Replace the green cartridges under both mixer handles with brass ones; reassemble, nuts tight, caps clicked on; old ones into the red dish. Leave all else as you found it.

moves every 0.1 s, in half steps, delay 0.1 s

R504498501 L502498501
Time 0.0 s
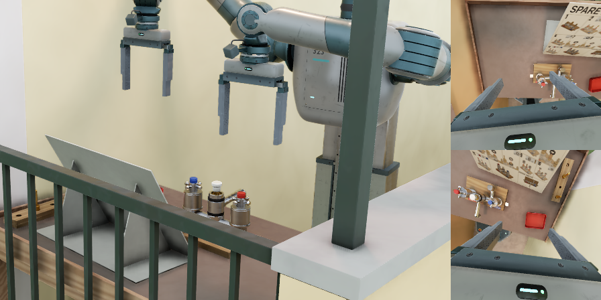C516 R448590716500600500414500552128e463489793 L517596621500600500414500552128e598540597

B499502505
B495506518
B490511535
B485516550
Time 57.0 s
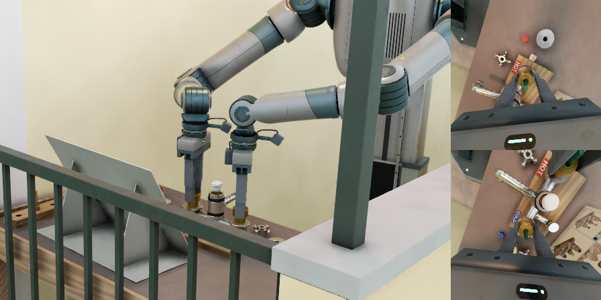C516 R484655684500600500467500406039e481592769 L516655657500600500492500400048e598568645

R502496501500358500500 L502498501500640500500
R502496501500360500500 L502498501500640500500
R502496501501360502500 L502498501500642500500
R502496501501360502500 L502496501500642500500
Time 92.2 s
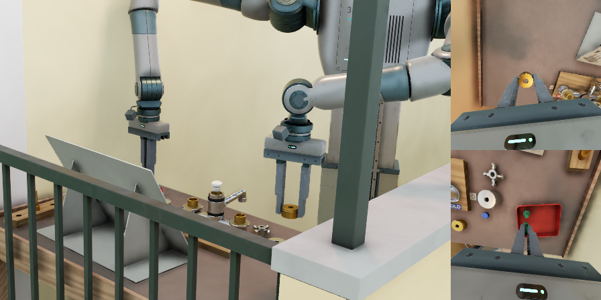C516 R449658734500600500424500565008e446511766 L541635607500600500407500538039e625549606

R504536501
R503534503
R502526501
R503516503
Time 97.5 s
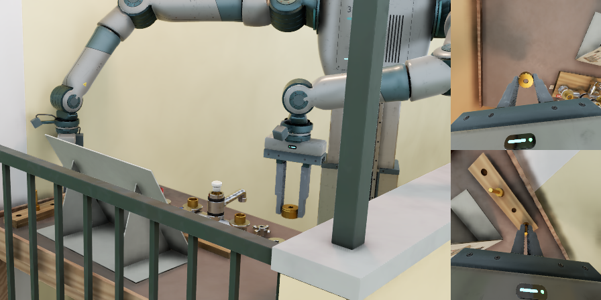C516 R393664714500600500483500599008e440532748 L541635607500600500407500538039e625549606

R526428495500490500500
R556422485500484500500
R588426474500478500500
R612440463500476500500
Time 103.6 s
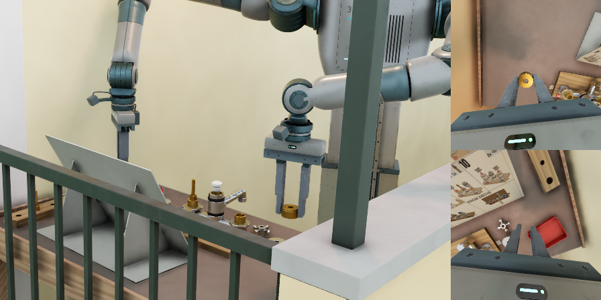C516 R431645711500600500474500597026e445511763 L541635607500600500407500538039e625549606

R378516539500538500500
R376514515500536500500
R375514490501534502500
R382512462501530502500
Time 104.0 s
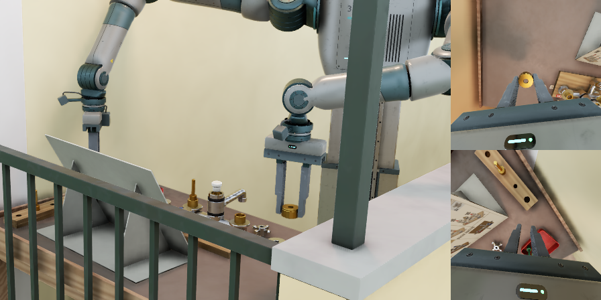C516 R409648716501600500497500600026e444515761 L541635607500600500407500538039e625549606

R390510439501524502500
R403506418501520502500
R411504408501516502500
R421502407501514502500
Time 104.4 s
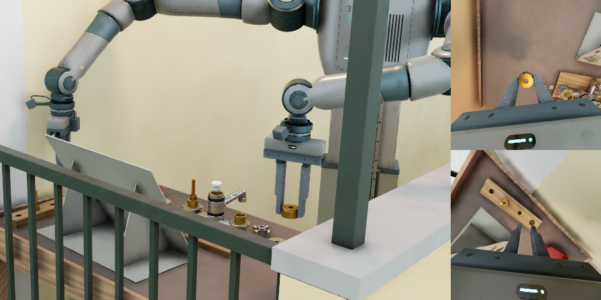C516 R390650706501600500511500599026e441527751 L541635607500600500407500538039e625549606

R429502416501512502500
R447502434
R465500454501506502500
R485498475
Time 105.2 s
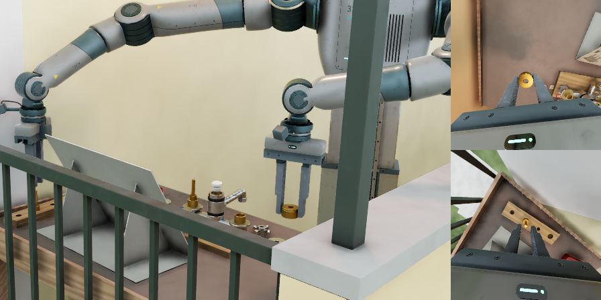C516 R377651690500600500519500598026e440543732 L541635607500600500407500538039e625549606

hold
hold
R502506501
R502520501
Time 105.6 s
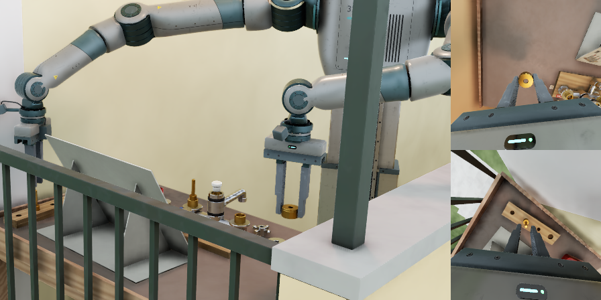C516 R376652690500600500519500598026e440543732 L541635607500600500407500538039e625549606

R502540501
R503554503
R505552503
R503542503
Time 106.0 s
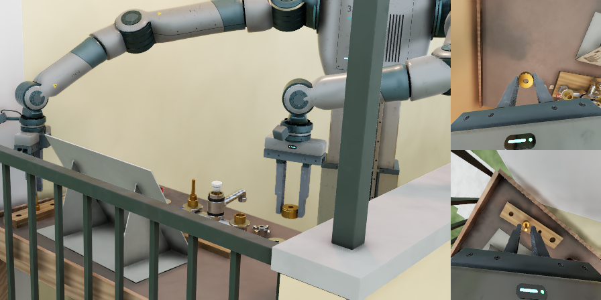C516 R376659690500600500519500598026e440548728 L541635607500600500407500538039e625549606

R504524501
hold
R504500501
hold
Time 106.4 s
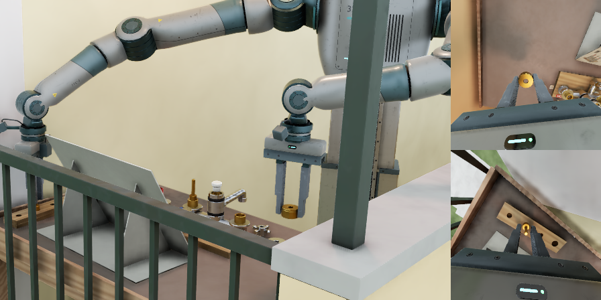C516 R376664690500600500518500598026e442552725 L541635607500600500407500538039e625549606

R502496501501500502474
hold
hold
hold
hold
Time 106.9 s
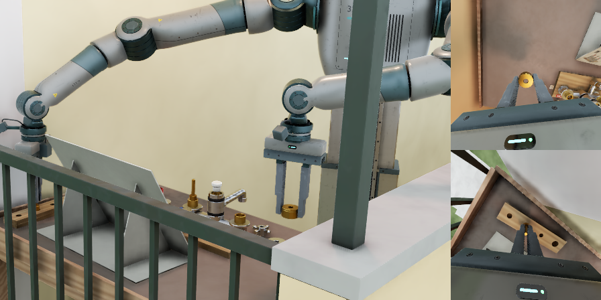C516 R376664690500600500519500598008e442552725 L541635607500600500407500538039e625549606

hold
hold
hold
R507494502
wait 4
R502484501
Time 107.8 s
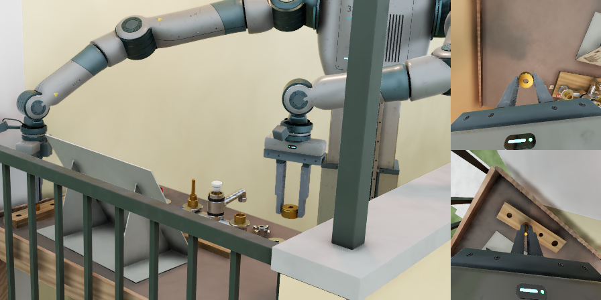C516 R376663690500600500519500598008e441552726 L541635607500600500407500538039e625549606

R505470503
R506456507
R514450513
R529454531498498499500
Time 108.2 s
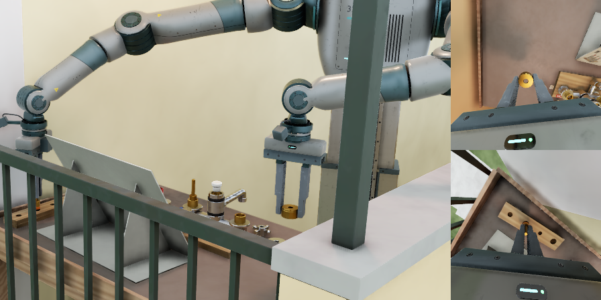C516 R377659690499600501519500598008e441549728 L541635607500600500407500538039e625549606

R548462553498496499500
R568470577499494498500
R583476592499494498500
R593476597499494498500
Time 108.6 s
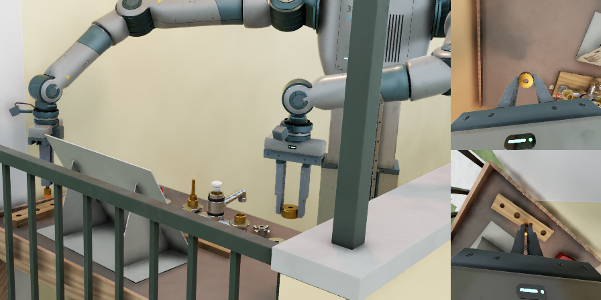C516 R384653699499600500516500599008e440537741 L541635607500600500407500538039e625549606

R598478596499492498500e514422581
R609478582499488498500e520424573
R618478561499482498500
R626476528501476498500
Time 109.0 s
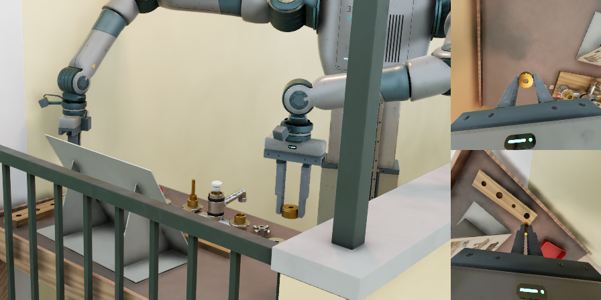C516 R398650713499600500512500599008e442522756 L541635607500600500407500538039e625549606

R629474496501470498500
R624476462500468500500
R618478439500466500500
R612480424499466498500
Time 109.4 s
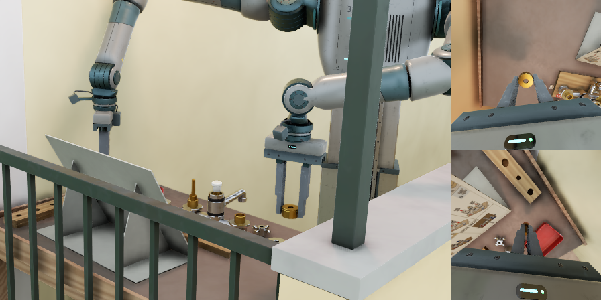C516 R422646713499600500494500600008e445512762 L541635607500600500407500538039e625549606

R611480420499466498500
R609480419499466498500
R609480419500466500500
R609480419500466500500
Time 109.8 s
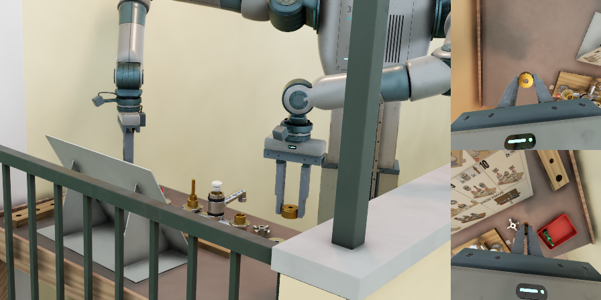C516 R440643699500600500473500596008e444513759 L541635607500600500407500538039e625549606

R609482419500466500500
R608484417500468500500
R606488417500470500500
R606490415498472499500
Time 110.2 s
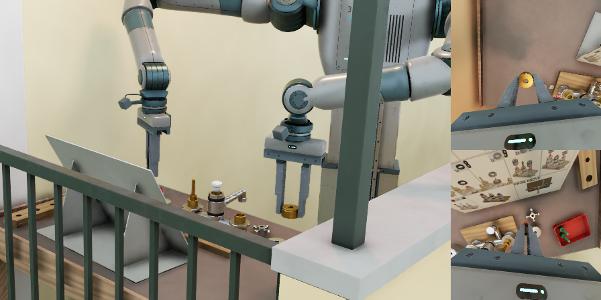C516 R459641685500600500455499589008e441522753 L541635607500600500407500538039e625549606

R606492415498472499500
R608494415498474501500
R608498415500474500500e500594401
R610500416500476500500e507590388
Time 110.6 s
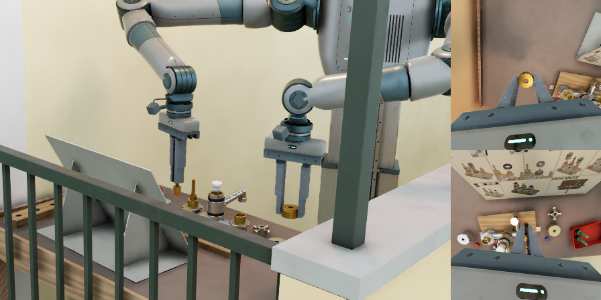C516 R476640670500600500441500581008e439536741 L541635607500600500407500538039e625549606

R610504423500476500500
R618506437500478500500
R625510456500478500500
R625512479498482501500
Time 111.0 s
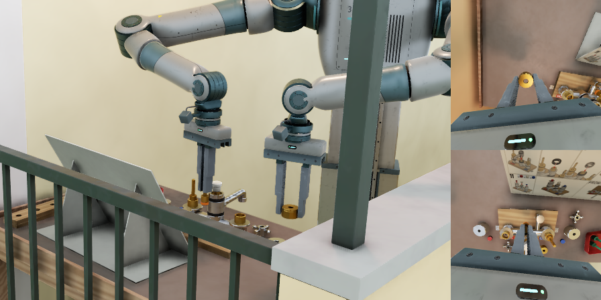C516 R495641657500600500431500572008e441551722 L541635607500600500407500538039e625549606

R615514498498486501500
R589510509499490498500
R563506510
R533502508
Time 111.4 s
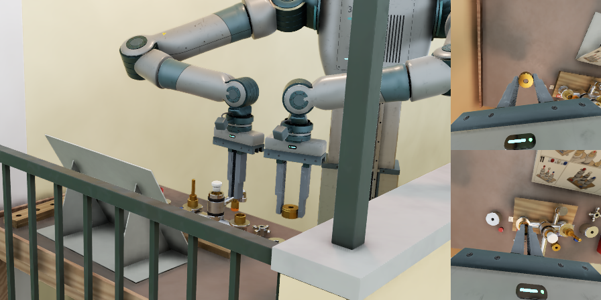C516 R513643656500600500425500566008e447563708 L541635607500600500407500538039e625549606

R516500506500498500500
hold
hold
R502498501
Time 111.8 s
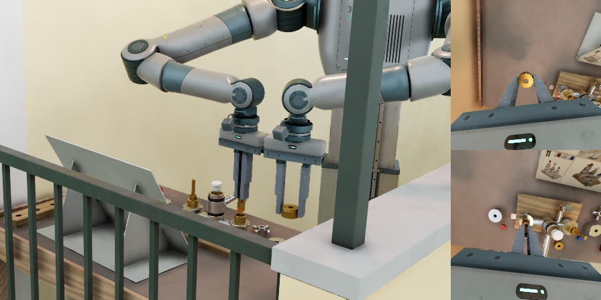C516 R516644657500600500424500565008e448566706 L541635607500600500407500538039e625549606

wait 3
R501500502
hold
R501500502
hold
hold
R502506501
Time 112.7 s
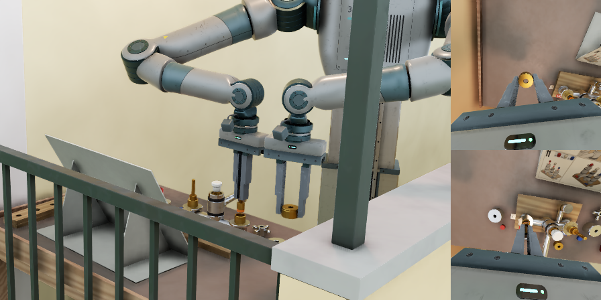C516 R516644657500600500424500565008e448566706 L541635607500600500407500538039e625549606

R502514501
R502522501
R502526501
R502526501
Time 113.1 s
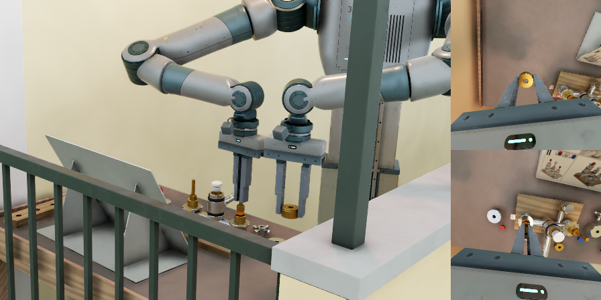C516 R516646657500600500424500565008e448567707 L541635607500600500407500538039e625549606

R502522501
R502518501
hold
R502504501
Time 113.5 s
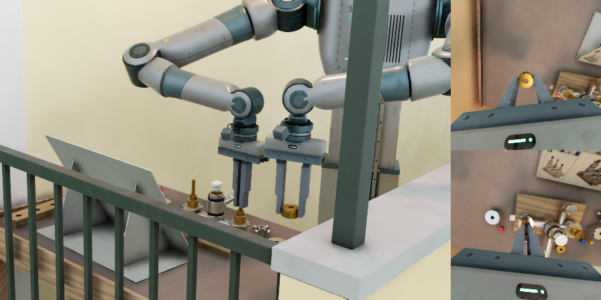C516 R516650657500600500424500565008e449568707 L541635607500600500407500538039e625549606

R502500501
R502498501
hold
hold
